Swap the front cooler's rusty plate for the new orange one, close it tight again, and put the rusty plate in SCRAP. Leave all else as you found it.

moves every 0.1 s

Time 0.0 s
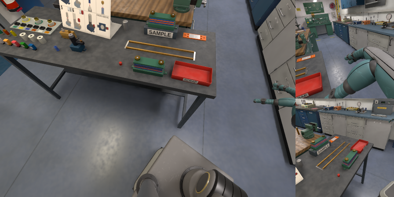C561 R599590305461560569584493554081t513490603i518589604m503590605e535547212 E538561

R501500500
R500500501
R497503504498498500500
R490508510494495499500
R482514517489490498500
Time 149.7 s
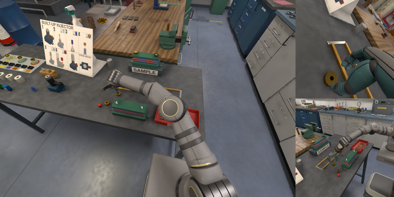C552 R450650384500600500470500595043t512512605i517567605m503568605e521592311 E513552

R501518500e505510504
hold
R501501500500499501500
hold
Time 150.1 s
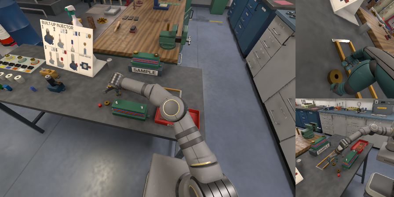C552 R450653384500600500467500594043t512512605i517567605m503568605e523595312 E513552

hold
R501505500
R501511500
R500514500
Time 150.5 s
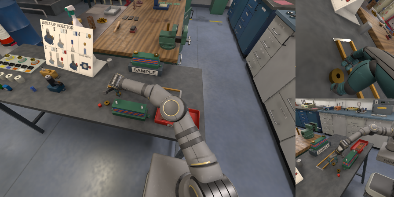C552 R450654384500600500467500594043t512512605i517567605m503568605e523595312 E513552

R501512500
R501507500
hold
hold
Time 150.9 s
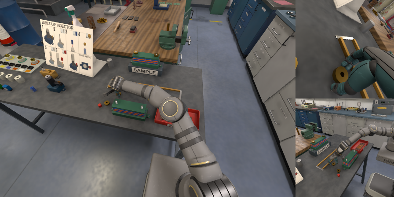C552 R450658384500600500467500594043t512512605i517567605m503568605e522597312 E513552

Rt500503500i500497500m500497500
Rt500508500i500492500m500491500
Rt500502500i500499500m500499500
Rt500506499i500496499m500498499
Rt500503500i500496500m500496500
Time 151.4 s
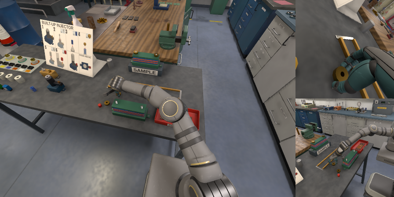C552 R450658384500600500467500594034t513516604i517563605m503563605e522597312 E513552

Rt500504500
Rt500503500i500496500m500495500
Rt500502500i500499500m500500499
Rt501507498i500496499m500499499
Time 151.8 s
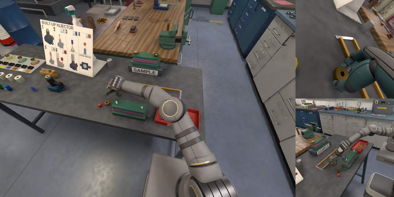C552 R450658384500600500467500594028t513518605i517560605m503559605e522597312 E513552

Rt501512497i500493498m500498499
Rt501513497i500492498m500497499
Rt501513497i500491498m500495499
hold
Rm500496499
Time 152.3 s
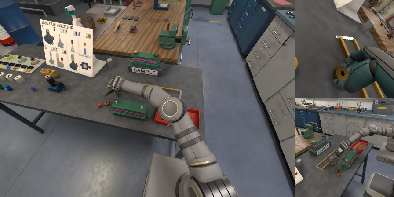C552 R450658384500600500467500594025t513521604i518559605m503558605e522597312 E513552

hold
hold
R501490500500499500500
R501479500500498500500
R501464500500496500500
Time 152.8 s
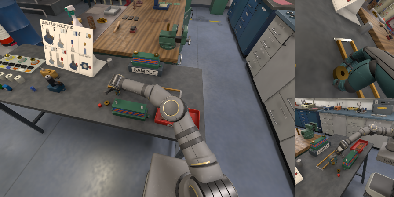C552 R450654384500600500465500594025t513521604i518559605m503558605e523595312 E513552

R501452499500494500500
R502444498500493500500
R505443495500493500500
R518457484500493500500e530473498
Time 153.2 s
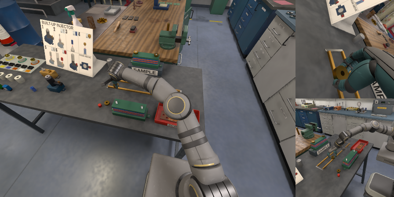C552 R451635383500600500458500591025t513521604i518559605m503558605e525588310 E513552

R532474471500492500500
R542488462500492500500
R545495457500492500500
R546499456499493500500e556469478
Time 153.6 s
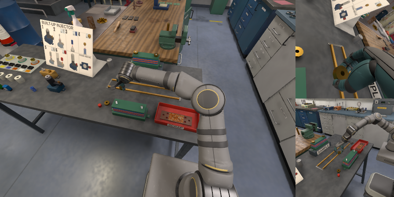C552 R464630370500600501449499586025t513521604i518559605m503558605e544576307 E513552

R546500456499493500500e553474474
R546499456499493500500e550478471
R546499457499492499500
R544499458499493499500
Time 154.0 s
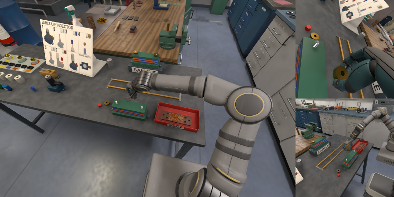C552 R478630357500600501443499582025t513521604i518559605m503558605e562566297 E513552

R541500462499493500500
R531504471499495500500
R521507480499496500500
R511507490
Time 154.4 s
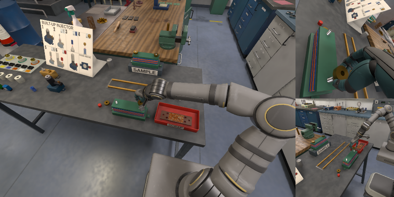C552 R490631345500600501437499578025t513521604i518559605m503558605e573563287 E513552

hold
hold
R501499500499500500500
hold
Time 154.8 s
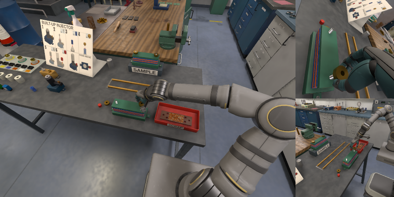C552 R491632345500600500437500577025t513521604i518559605m503558605e574563287 E513552

hold
R500500500
R500501500
R500503500501500501500e501502502
R501505500
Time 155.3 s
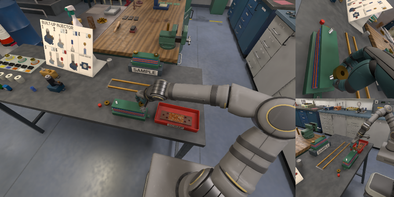C552 R491633345500600500437500577025t513521604i518559605m503558605e574564287 E513552

R501507500
R501508500500500500500
R500509500
R501509500
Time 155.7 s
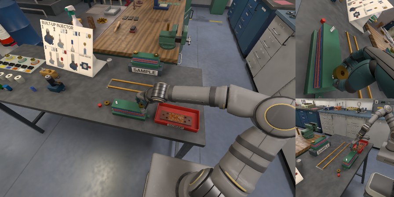C552 R491636345500600500437499577025t513521604i518559605m503558605e574564288 E513552

R501506500i499490498m501497500
hold
hold
hold
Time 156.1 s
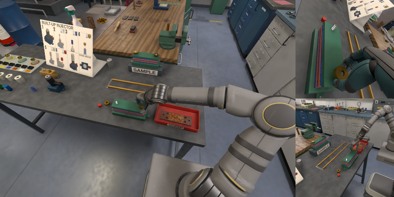C552 R491637345500600500437499577025t513521604i517559605m504558605e573564288 E513552

R501501500500521500500t502522493i499483495m500493498
R500501499499543500500t504535484i499475490m500488495e452466482
R500500499500558500500t505537481i499472488m500487494
R500500500500559500500t504529488i500479492m501491496e447482496
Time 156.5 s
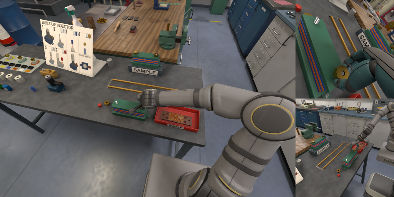C552 R491637345500600499472501596023t512522604i516559605m503557605e561555284 E513552

R501499500501542500500t501510498i500493499m501497500
R500499500501522500500t501499500i499501500m500501501
R501500500t501498500i500502500m500502500
Rt501498500i500502500m500502500
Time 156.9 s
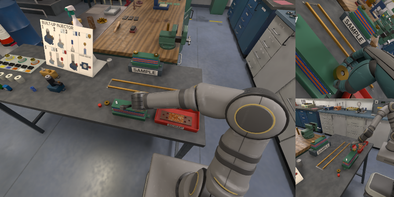C552 R491637345500600501508499600028t511520604i517561605m503560605e552554284 E513552

Rt501498500i499502500m500502500
Rt501495500i500505500m500506500
Rt501489500i500509500m500510500
hold
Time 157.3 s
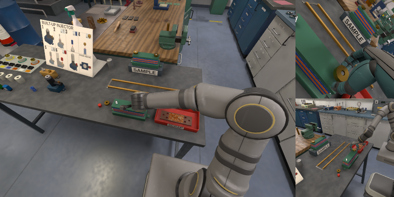C552 R491637345500600501508499600043t513512604i517568605m503567606e552554284 E513552

hold
hold
hold
R501499501
R500499507
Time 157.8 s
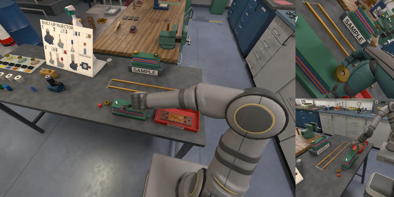C552 R491637345500600501508499600050t513508604i517571605m503570605e552554284 E513552

R497498514499499500500
R488499521499496500500
R483499525500492500500i501500500
R490500528500489500500
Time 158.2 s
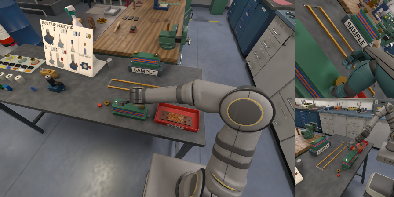C552 R487637351500600499504501600053t513505604i517571605m503570605e551557290 E513552

R504500530501488500500t499504501
R520500519500488500500e520505501
R529499505501488500500t496504500e525497489
R526500486500488500500t493502500
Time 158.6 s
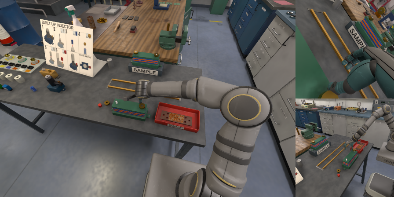C552 R489637358500600500492500600048t518510605i518571605m503570605e556559291 E513552

R514500472500488500500t493497500
R493501468500488500500t496494500
R477500475500488500500t500493500
R468500493500488501500t502495500
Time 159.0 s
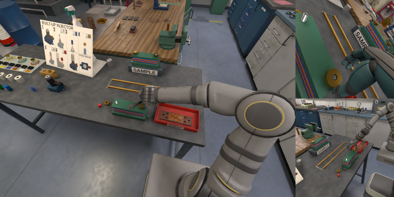C552 R491637349501600500476500597050t506508604i518571605m503570605e559556286 E513552

R468499510500488501500t505498500
R481500525500488501500t507502500e501521527
R499500531500488500500t505507500e510522523
R518500523500488500500t502509500e521516510
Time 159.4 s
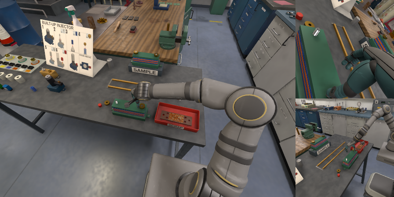C552 R483637354500600500462500592055t517502604i518571605m503570605e559562294 E513552

R529500510500488500500t497508500e528508497
R529500490500488500500t493503500e529500486
R519501474500488500500t491496500e524496482
R499501467500488500500t494492501e512496488
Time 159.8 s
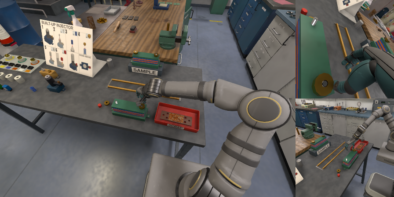C552 R491637353500600500449500586041t511517603i518571605m503570605e567563290 E513552

R480501471500488500500t499490501
R469500487500488500500t503492501
R466500504500488501500t507497501
R478500521500488501500t508503501
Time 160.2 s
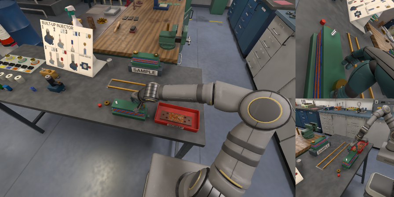C552 R483637348500600500437500577059t510499604i518571605m503570605e566564293 E513552

R495501529500488500500t505508501
R515501524500488500500t500509500
R528501513500488500500t495508500e529523503
R531501493500488500500t491502499e533516493
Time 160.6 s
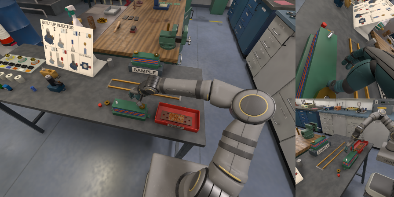C552 R484637355500600500426500568042t520516604i518571605m503570605e570572299 E513552

R523501476500488500500t491494500e530509487
R504501467500488500500t495489500e517503491
R485500468500488500500t500489501
R471500482500488500500t504493501
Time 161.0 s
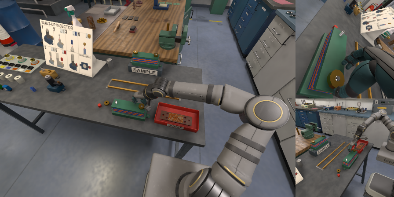C552 R487638347500600500417500556052t505506604i518571605m503570605e576575296 E513552

R467500499500488500500t507499501
R477500518500488500500t507504501
R492500528500488500500t503508500
R512500526500488501500t498510500
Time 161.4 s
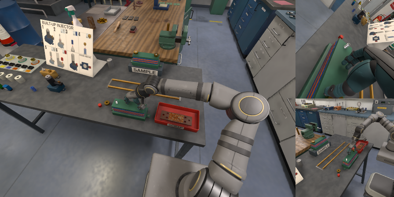C552 R478638349500600500410500544055t522503604i518571605m503570605e572580303 E513552

R527501516500488501500t492507500
R532501496500488500500t490500500e526520494
R529502480500488500500t492493500
R521501475t497490500
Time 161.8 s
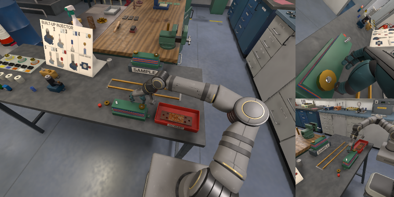C552 R487638350500600500405500531043t508515604i518571605m503570605e579587302 E513552

R514500479500496500500t501490501
R508500488t503495501
Rt503499501
Rt503501500
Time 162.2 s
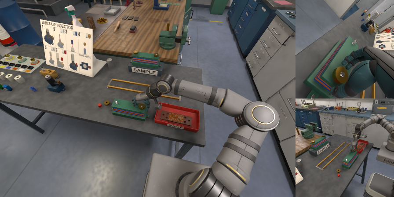C552 R490638345500600500404500527052t510506605i518571605m503570605e583587299 E513552

Rt502502500
hold
R500499500
R495499501
R488499500
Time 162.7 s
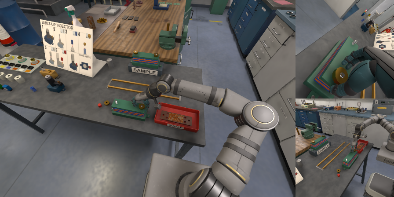C552 R489638345500600500404500527050t512508605i518571605m503570605e582587299 E513552

R481500494
R476500489
R473500496
R473500509
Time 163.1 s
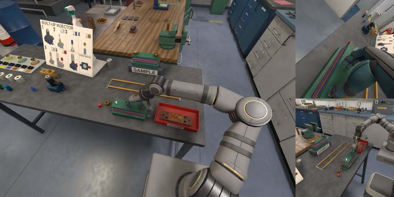C552 R481638343500600500404500527053t514505605i518571605m503570605e577584302 E513552

R484500524t499506500
R499500530t497505500e490514512
R517500526
R529501515t493499500
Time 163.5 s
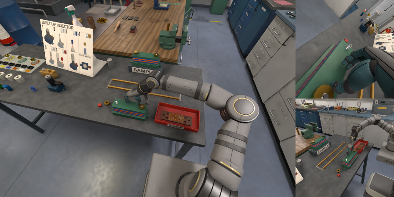C552 R481638351500600500404500527043t514515605i518571605m503570605e573587306 E513552

R531501496t494495500
R525501480t497493500
R508500471t500493500
R491499472t503495500
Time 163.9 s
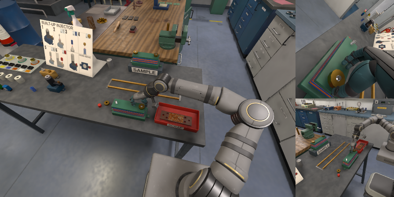C552 R487639347500600500404500527050t507508604i518571605m503570605e580587301 E513552

R476500484t505498500
R469500498t506503500e477498514
R472500515t504505500
R480499526t501507500
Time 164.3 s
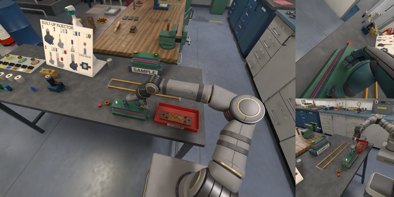C552 R478639344500600500404500527055t516503604i518571605m503570605e574585304 E513552

R498500531t497506500
R515500528t497505500
R529499517t498502500
R535499503t499500500
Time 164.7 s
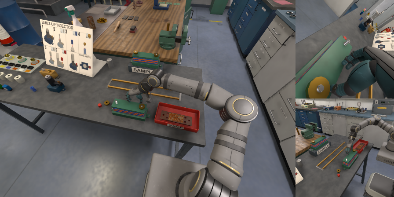C552 R483639354500600500404500527048t513510604i518571605m503570605e573588306 E513552

R531499483t499499500e529500482
R525499469
R515500472t500499500
hold
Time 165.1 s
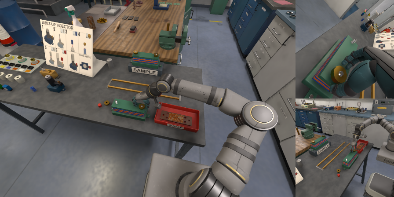C552 R490639345500600501404500527049t513509604i518571605m503570605e582587300 E513552

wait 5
R500499500
hold
hold
R494499500
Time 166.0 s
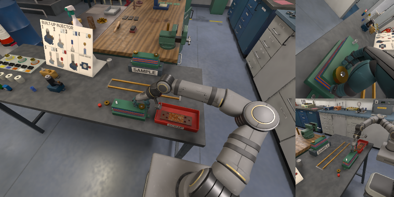C552 R490639345500600500404500527049t513509604i518571605m503570605e583587299 E513552

R487499499
R480499494
R477499489
R474499495
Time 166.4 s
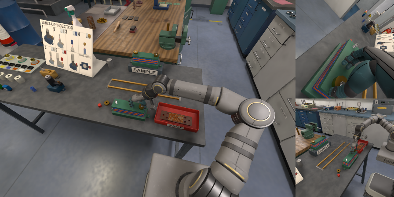C552 R484638343500600500404500527055t512503604i518571605m503570605e579585301 E513552

R474500506t500506501
R483500521
R495500528t497504501
R511500526t497502500e500513506
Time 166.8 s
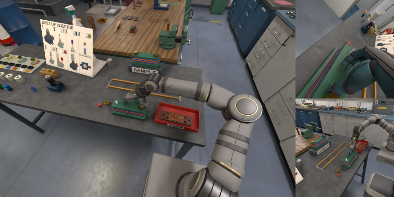C552 R478638348500600500404500527047t516511605i518571605m503570605e572585306 E513552

R524500518t495499500e512513499
R529500502t497498499
R529500488t498495500
R524500479t501493500
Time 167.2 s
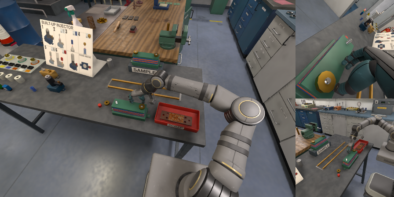C552 R486639351500600500404500527045t508513604i518571605m503570605e578588303 E513552

R518499478t503493500
R510499485t504496500
R505500493t502499500
Rt501501500
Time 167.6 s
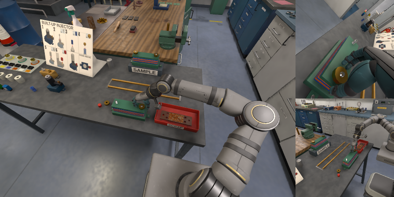C552 R490638345500600500404500527051t512506605i518571605m503570605e583587299 E513552

hold
hold
Rt500505500i500495500m500494500
Rt500511500i500489500m500489500
Rt500512500i500488500m500488500
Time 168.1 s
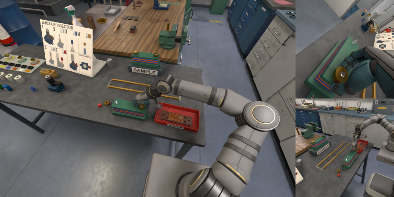C552 R490638345500600500404500527037t512514605i518564606m503563606e583587299 E513552

Rt500511500m500494500
Rt500503500i500494500m500495500
Rt501502499i500498499m500499499
Rt501511497i499493498m500496498
Rt502520494i499488496m500494497
